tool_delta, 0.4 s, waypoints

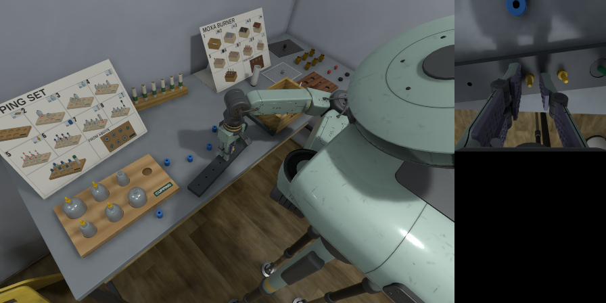R 86 743 575, 0 100 0, 70 0 72, 23. Base. Camera 1610, 9 79 61, 99 -11 0

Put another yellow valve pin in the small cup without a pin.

R500500508500500500500
